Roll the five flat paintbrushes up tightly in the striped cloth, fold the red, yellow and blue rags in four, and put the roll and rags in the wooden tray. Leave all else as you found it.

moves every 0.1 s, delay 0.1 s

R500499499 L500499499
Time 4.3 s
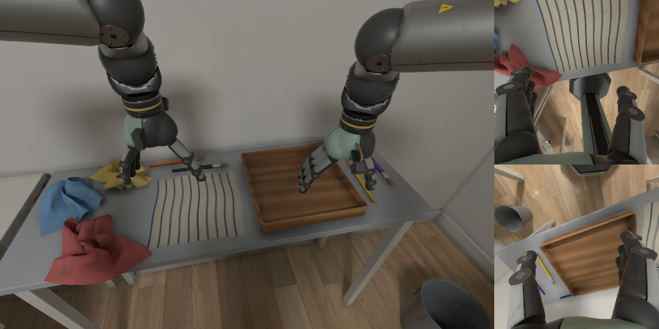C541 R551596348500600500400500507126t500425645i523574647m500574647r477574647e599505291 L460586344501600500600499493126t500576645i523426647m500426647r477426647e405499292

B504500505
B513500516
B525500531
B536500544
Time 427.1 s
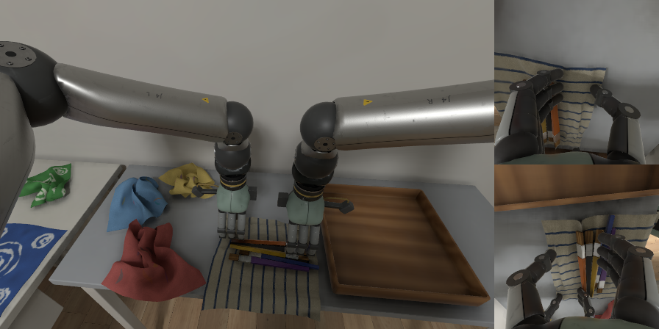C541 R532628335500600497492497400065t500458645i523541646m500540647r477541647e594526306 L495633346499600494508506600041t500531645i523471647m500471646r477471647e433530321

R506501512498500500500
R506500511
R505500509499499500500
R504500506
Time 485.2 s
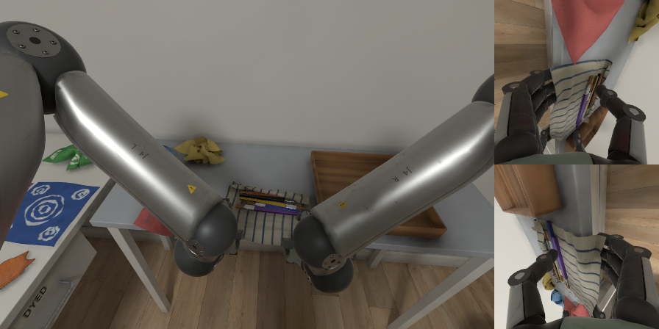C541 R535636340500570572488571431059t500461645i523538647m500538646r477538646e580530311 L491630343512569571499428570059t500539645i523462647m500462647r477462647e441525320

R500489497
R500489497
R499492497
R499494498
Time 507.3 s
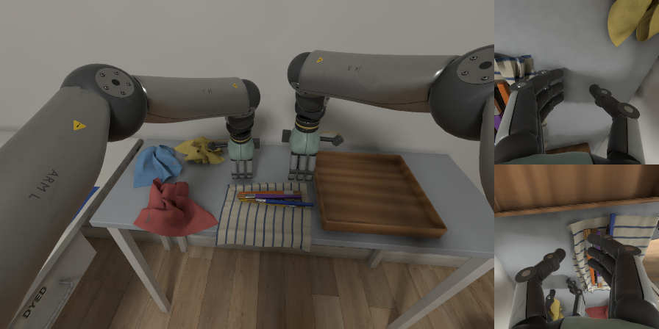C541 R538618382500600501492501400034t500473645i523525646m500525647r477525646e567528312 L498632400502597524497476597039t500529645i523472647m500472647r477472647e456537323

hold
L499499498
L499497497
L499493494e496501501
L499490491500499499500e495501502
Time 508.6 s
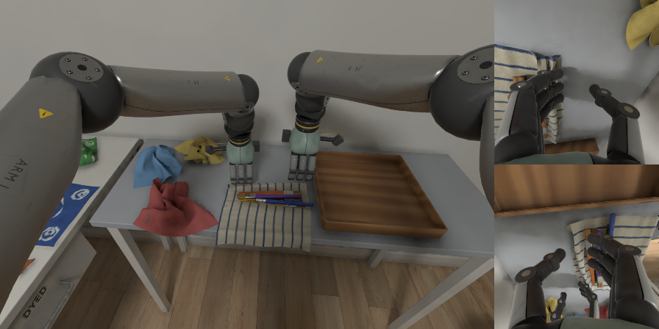C541 R538618382500600501492501400034t500473645i523525646m500525647r477525646e567528312 L498629391502598520494480598039t500529645i523472647m500472647r477472647e449534323

L499502499
hold
hold
hold
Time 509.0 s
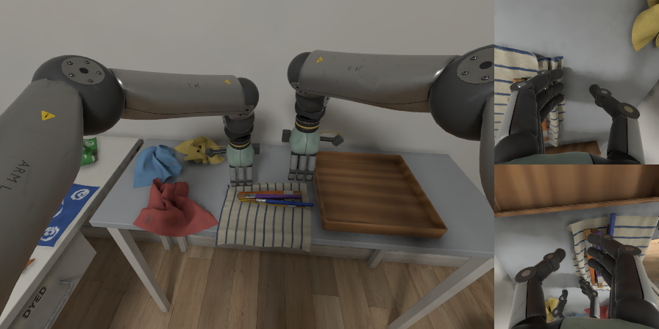C541 R538618382500600501492501400034t500473645i523525646m500525647r477525646e567528312 L498630390502598519494481598039t500529645i523472647m500472647r477472647e449534323

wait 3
L500500498
L500502498
L500503499
L500503499
L501502499
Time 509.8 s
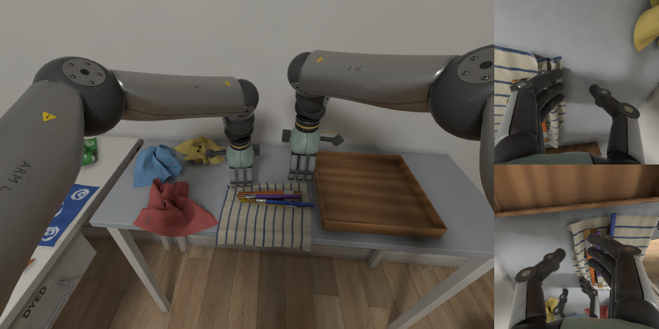C541 R538618382500600501492501400034t500473645i523525646m500525647r477525646e567528312 L498631390502598519494481598039t500529645i523472647m500472647r477472647e449535323

L500499499
hold
hold
hold
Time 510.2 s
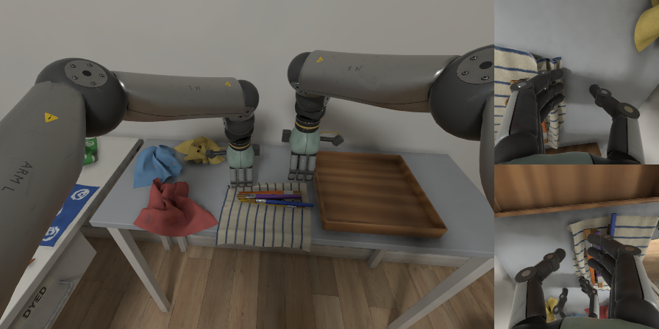C541 R538618382500600501492501400034t500473645i523525646m500525647r477525646e567528312 L498632390502598519494481598039t500529645i523472647m500472647r477472647e449535323

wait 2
Li500500499
hold
L500500499
L500501499
L500501499i500500501
L500501499
hold
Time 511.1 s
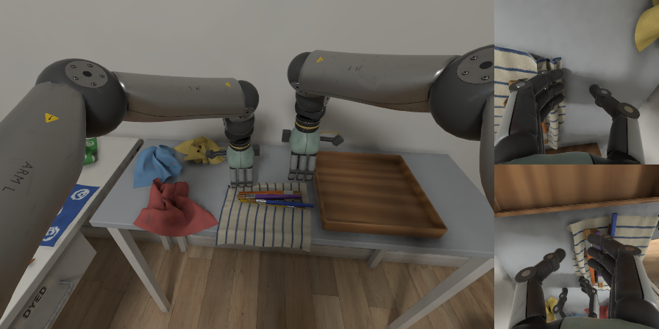C541 R538618382500600501492501400034t500473645i523525646m500525647r477525646e567528312 L498632390502598519494481598039t500529645i523472646m500472646r477472647e449536323

hold
L500501501m500499500
L500501503i500498501
L500501504501501500500
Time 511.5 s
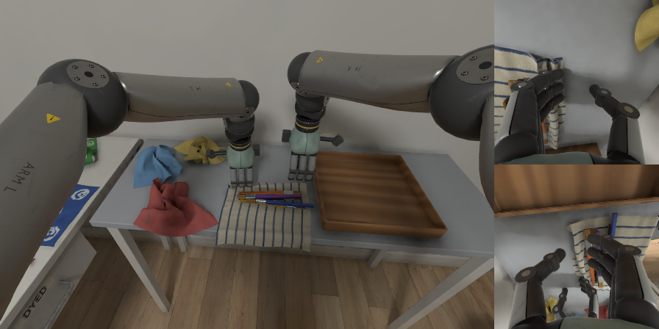C541 R538618382500600501492501400034t500473645i523525646m500525647r477525646e567528312 L498632391502598519494481598039t500529645i523473646m500472647r477472647e450536323

L500501506
L500500507500501500500
L500500508500502500500
L500500508501502500500i500498500
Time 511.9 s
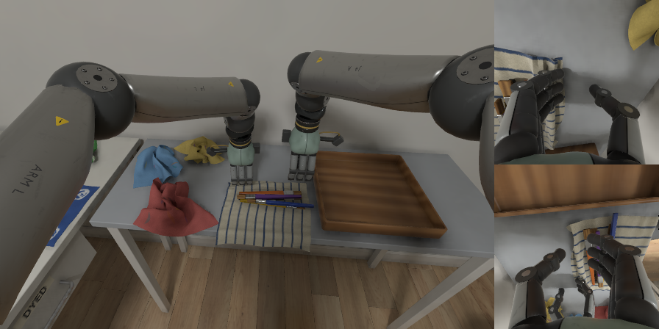C541 R538618382500600501492501400034t500473645i523525646m500525647r477525646e567528312 L498632393501598519495481598040t500529645i523472647m500472646r477472647e452537323

L501500507
L500500507501501500500
L500499507501501500500
L500499506501501500500
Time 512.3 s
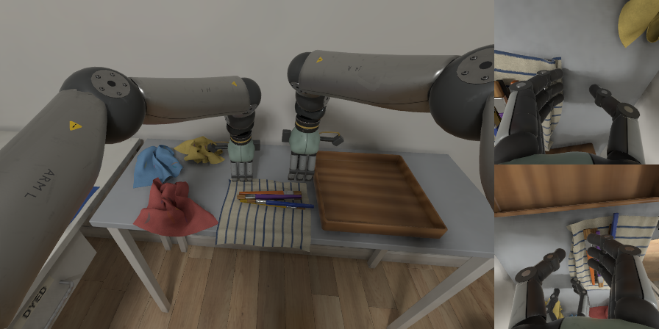C541 R538618382500600501492501400034t500473645i523525646m500525647r477525646e567528312 L498632397502598520497480598040t500529645i523471647m500472646r477472647e455538323

L500500504501501500500
L500500502
hold
Li500500501
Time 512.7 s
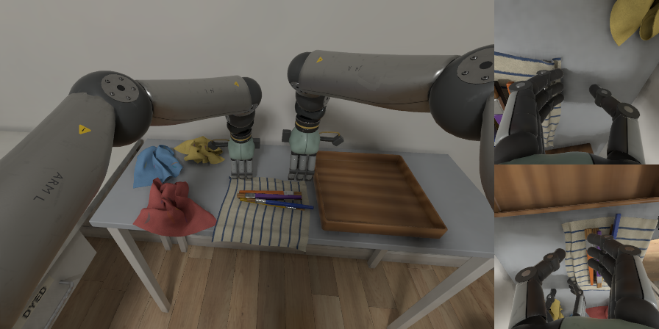C541 R538618382500600501492501400034t500473645i523525646m500525647r477525646e567528312 L498632399502598520498480598040t500529645i523471646m500472646r477472647e457539323

hold
hold
L499500499
hold
hold
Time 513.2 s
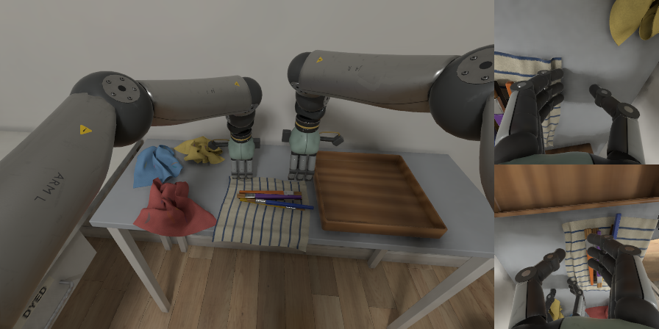C541 R538618382500600501492501400034t500473645i523525646m500525647r477525646e567528312 L498632400502598521498479598040t500529645i523472647m500472646r477472647e457539323

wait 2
R500499498t500498500i500502500m500502500r500502500 L500497499t500502500i500498500m500499500r500498500
Rt500495500i500506500m500506500r500506500 L499494498t500505500i500494500m500495500r500495500
R500499496t500491500i500509500m500509500r500509500 L499489497t500508500i500491499m500492500r500492500
R499499494t500489500i500511500m500511500r500511500 L499484496t500510500i500491500m500491500r500491500
R498500492t500488500i500511500m500511500r500511500 L500484490498501500500i500494500m500493500r500493500
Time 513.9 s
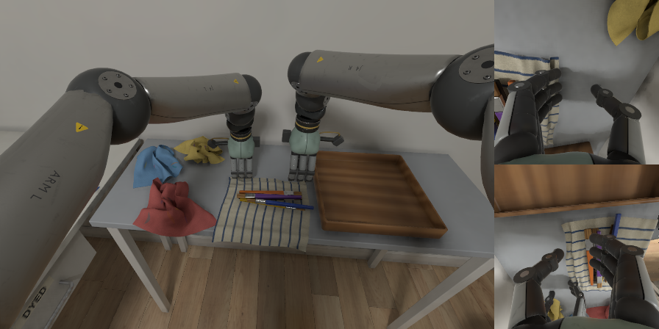C541 R538618381500600501492501400043t500469645i523530646m500530647r477530646e568528312 L498630399502598521498479598047t500533645i523467647m500468647r477468647e457538323

R497502491t500488500i500512500m500512500r500512500 L500487484496503501500
R497504490500501500500t500488500i500512500m500512500r500512500 L501490480495504501500
R496504490t500488500i500511500m500511500r500511500 L501494479494504501500
R496504490 L501496478493504501500
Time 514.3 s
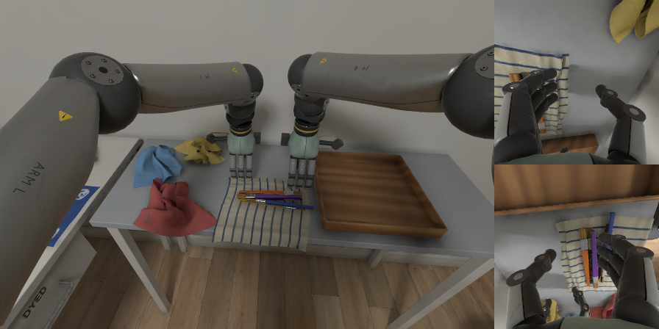C541 R537619378500600501492501400070t500456645i523543647m500543647r477543647e571527311 L498624394502599516502484599061t500540645i523461647m500461646r477462647e455533322

R496504489500501500500i500504500r500504500 L500497477494504501500
R497505489 L500499476495503501500
R497506489m500501500 L500502477496502501500
R496507489500501500500 L500504478496502501500
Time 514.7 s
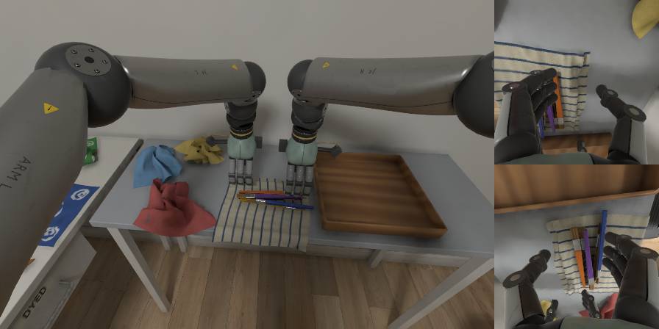C541 R535622374500600501490501400085t500448645i523550647m500550647r477550647e574527311 L499623384501600508508492599061t500541645i523461647m500461646r477461647e453530321

R497507490 L500505478496502501500
R498506491 L500505480497501500500
R498505492 L500505482497501500500
R498504494500501500500 L500503487
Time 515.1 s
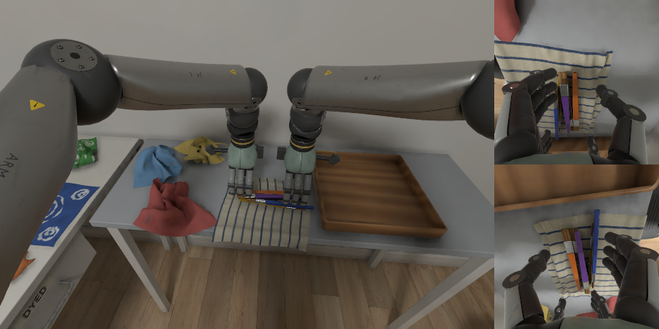C541 R534625370500600500489500401085t500448645i523551647m500551647r477550647e576528311 L499625375500600503511497599061t500541645i523461647m500461646r477461647e449530322

R499502496 L500501492
L500500496499500500500
hold
hold
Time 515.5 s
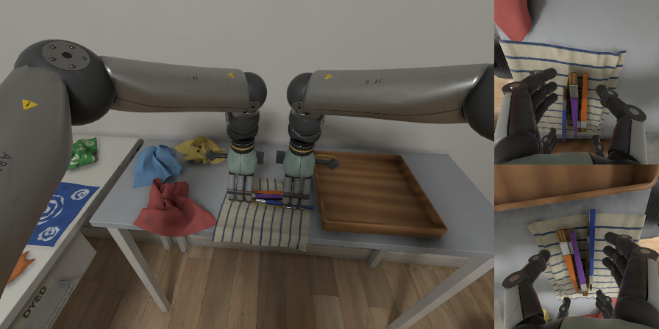C541 R534626369500600500489500401085t500448645i523551647m500551647r477550647e577529311 L500626372500600500511500599061t500541645i523461647m500461646r477461647e448530322

R500500498 L500500499
R500502498 L500502498
R500504499500501500500 L500504498500501500500
R501506500500502500500 L500505499
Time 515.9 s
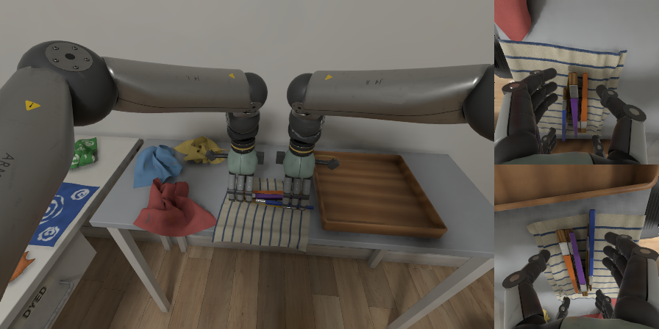C541 R534627369500600500489500401085t500448645i523551647m500551647r477550647e577529311 L500627372500600500511500599061t500541645i523461647m500461646r477461647e448530322

R501507499500502499500 L500507499500501500500
R501508499500502499500 L500508499500502500500
R501507499500502500500 L500507499
R501507499500502500500 L500506499
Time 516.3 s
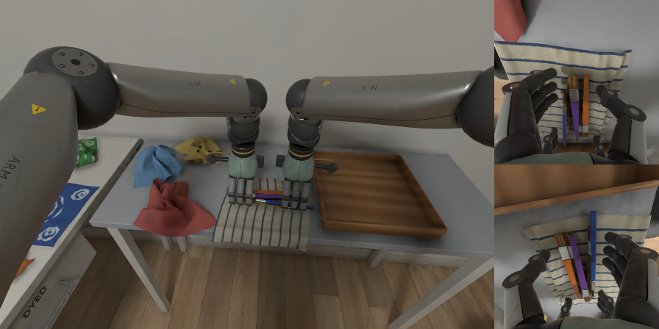C541 R534630369501600500486500401085t500448645i523551647m500551647r477551647e577531312 L500630372500600500514500599061t500541645i523461647m500461646r477461647e449532322

R501505499 L500504498500501500500
R500502499
R500500499 L499500499
hold
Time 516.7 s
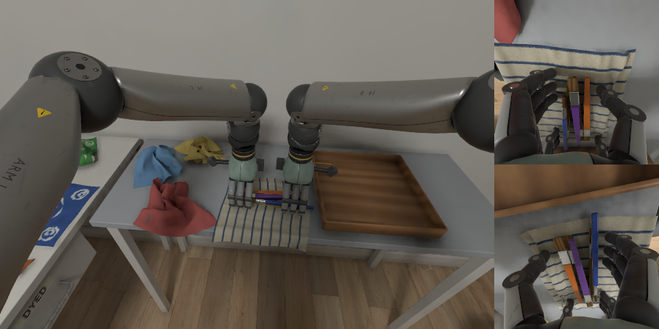C541 R534633369501600500484500401085t500448645i523551647m500551647r477551647e577533312 L500632372500600500515500599061t500541645i523461647m500461646r477461647e449533323

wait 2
R500499498t500504500i500496500m500497500r500497500 L500499498t500496500i500504500m500503500r500504500
R500499497t500507500i500493500m500494500r500493500 Lt500493500i500507500m500507500r500507500
R499499497500501500500t500511500i500490500m500490500r500490500 L500499498t500490500i500510500m500510500r500510500
R499499497t500510500i500489500m500489500r500489500 L500499498501500500500i500506500m500507500r500506500
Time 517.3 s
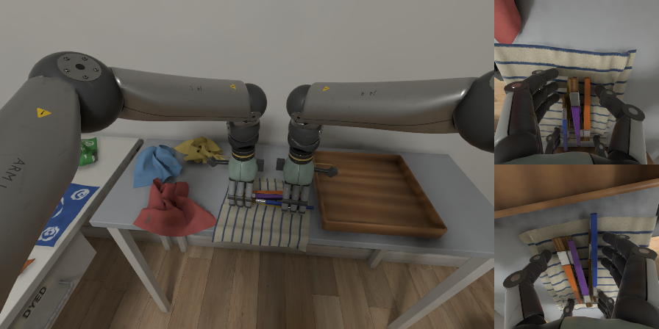C541 R534633369501600500484500401078t500452645i523546647m500547647r477546647e577533312 L500632371500600500515500599054t500537645i523466647m500465647r477466647e449533323

R499499497i500489500m500488500r500489500 L499499498t500497500i500502500m500501500r500502500
R500499497t500505500i500495500m500495500r500495500 L499499498t500499500i500502500m500501500r500502500
R500499497t500504500i500496500m500495500r500495500 L500499498t500496500i500505500m500504500r500505500
R500499497t500505500 L500499498t500498500i500502500m500501500r500502500
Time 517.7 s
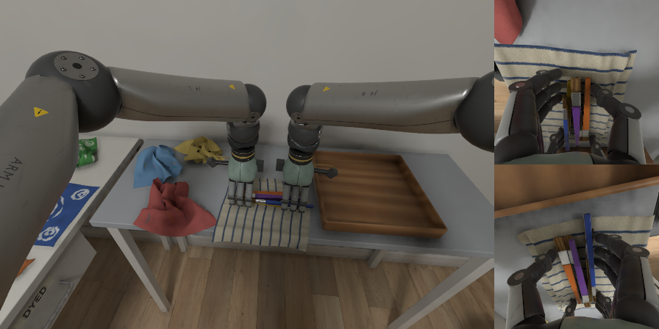C541 R534633368501600500483500401059t500460645i523536647m500536647r477536647e578533312 L500632371500600500515500599044t500532645i523470647m500470647r477471647e448533323

R499499497500500501500t500501500i500499500m500499500r500499500 Lt500497500i500501500m500501500r500501500
R499499496t500502500i500498500m500498500r500499500 L499499498t500497500i500502500m500502500r500502500
R499499496i500499500m500499500 Lm500501500
R499499497t500502500r500499500 L500499498m500502500
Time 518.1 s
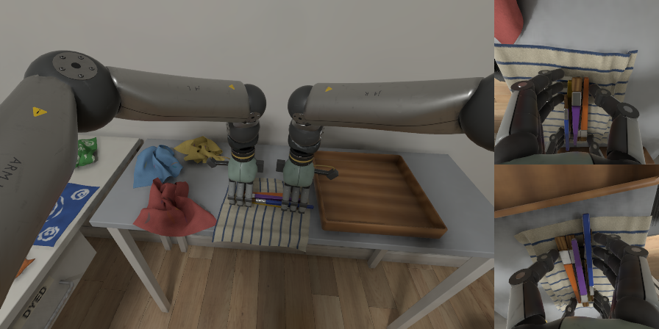C541 R534633367500600500483500401054t500462645i523534647m500534647r477534647e579533312 L500632371500600500515500599039t500529645i523473647m500472647r477473647e448533323

R499499497t500503500i500499500m500499500r500498500 L500499498m500502500
R500499497t500502500m500500499r500499500 L500499498
hold
Rm500501500r500501500 L500499498
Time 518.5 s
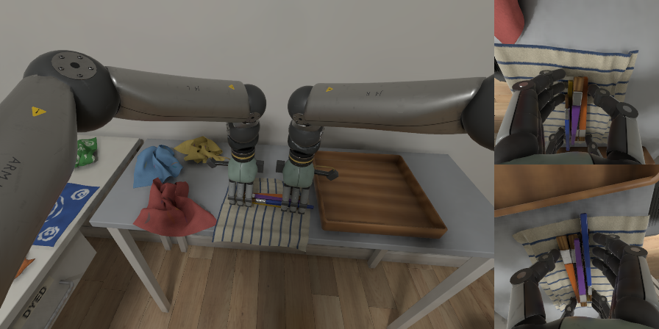C541 R534632366500600500483500401051t500464645i523533647m500533646r477533647e579532312 L500632370500600500515500599035t500527645i523475647m500474647r477475647e448533323

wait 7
R499500498t500503500i500498500m500497500r500497500 L499499498
Ri500499500m500499500r500499500
R499499497i500499500m500499500r500499500 L498499497
R498499497t500503500i500498500m500499500r500498500 L498499496
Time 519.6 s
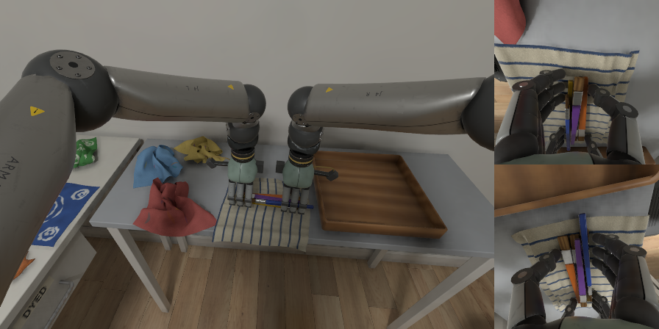C541 R534633366500600500483500401049t500466645i523532647m500533647r477532647e579533312 L499632370500600500515500599035t500527645i523475647m500474647r477475647e447533323

R498499496t500501500i500499500m500498500r500499500 L498499495
R498499495501499499500r500499500 L497500494
R498499495 L497500494
R497499494500500500500 L497499495
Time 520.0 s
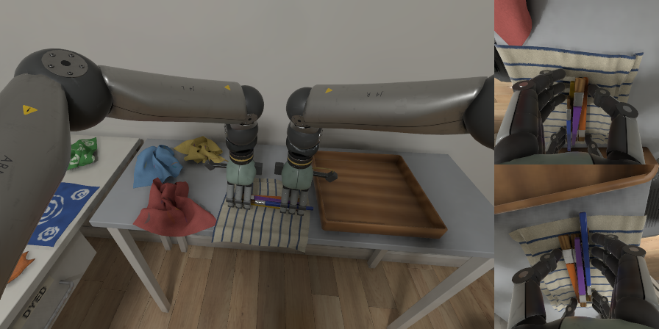C541 R533633365500600501484501401047t500467645i523531647m500531647r477531647e580532312 L499632368500600500515500599035t500527645i523475647m500474647r477475647e445533322

R497499494 L497499495
R498499494 L497499494
R498499494 L498499494
R498499494 L498499495
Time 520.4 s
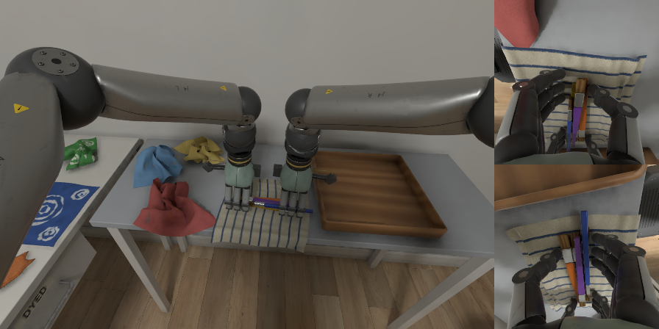C541 R532633362500600500484500401046t500467645i523531647m500531647r477531647e580532311 L497632366500600501515499599035t500527645i523475647m500474647r477475647e443532322

R498499494 L497500495
R498500495 L497500495
R497500495 L498499495
R498499495 L499499495
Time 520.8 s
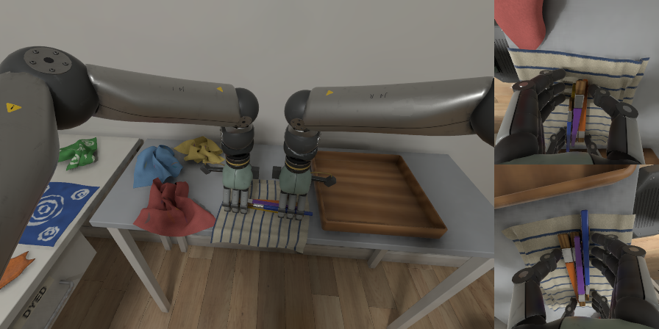C541 R531633361500600500484500401046t500467645i523531647m500531647r477531647e581532311 L497632365500600500515500599035t500527645i523475647m500474647r477475647e441532322

R499499496 L499499496
Le504498500
hold
hold
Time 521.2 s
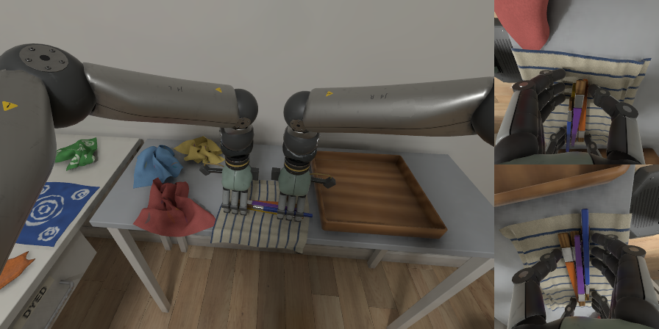C541 R531633360500600500484500401046t500467645i523531647m500531647r477531647e581532311 L496632364500600500515500599035t500527645i523475647m500474647r477475647e441531322

hold
L499497499t500501500i500498500m500499500r500498500
L499495500500499500500
L500491501
R500499500 L500488502t500501500
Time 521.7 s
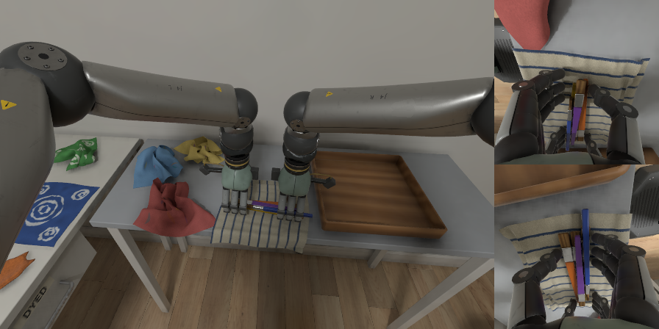C541 R531633360500600500484500401046t500467645i523531647m500531647r477531647e581532311 L496632364500600500514500599036t500528645i523473647m500474647r477474647e441530322

L500486505
L500488509
L500493513501499500500
L501498516501498500500
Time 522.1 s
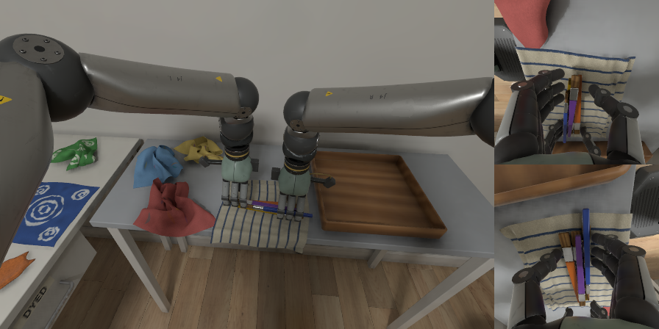C541 R531633360500600500484500401046t500467645i523531647m500531647r477531647e581532311 L496627367500600500514500599037t500528645i523473647m500473647r477473647e442528321

L500500517501498500500
R499499499 L500500517502499500500
R495499499 L500500517502499500500
R491499499 L500500517501498500500
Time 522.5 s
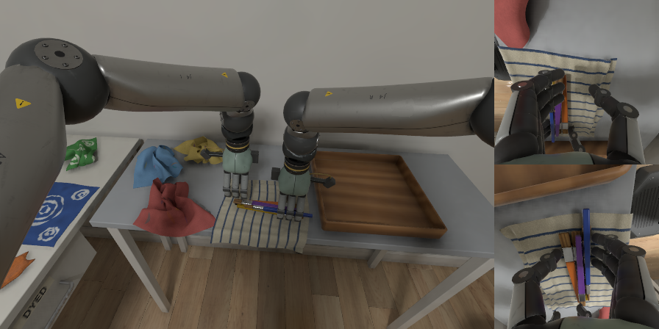C541 R530633360500600500484500401046t500467645i523531647m500531647r477531647e581532311 L496627374500600502512498599037t500528645i523473647m500473647r477473647e446530322

R489499500 L500500517501498500500
R489499500 L500501516502498500500
R489499500 L500502516502498500500
R489499500 L500502515
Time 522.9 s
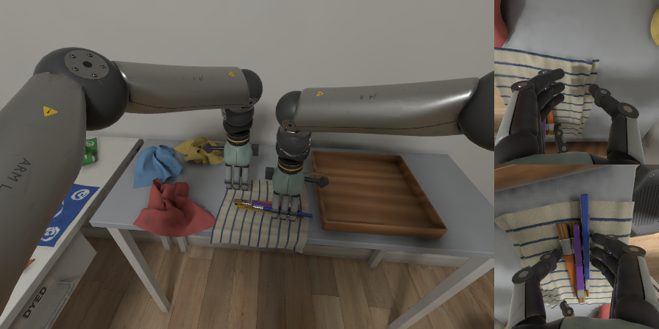C541 R526633360500600500484500401046t500467645i523531647m500531647r477531647e578532312 L496627382500600503509497600037t500528645i523473647m500473647r477473647e452532322

R489499500 L501505510501499500500
R490499500 L500510504
R494499500 L500509500501500500500
L499505499
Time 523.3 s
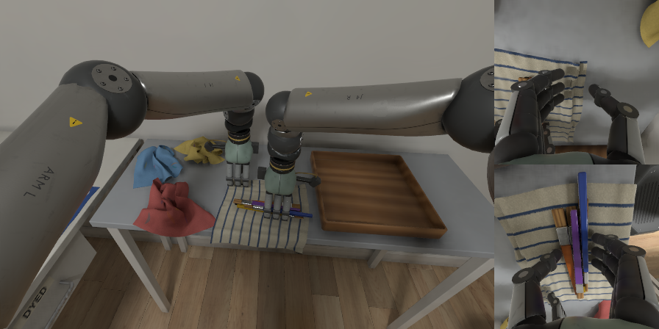C541 R521633360500600500484500401046t500467645i523531647m500531647r477531647e574533313 L496630387500600504507496600037t500529645i523473647m500473647r477473647e456536323

hold
hold
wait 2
L500500499
L500501499
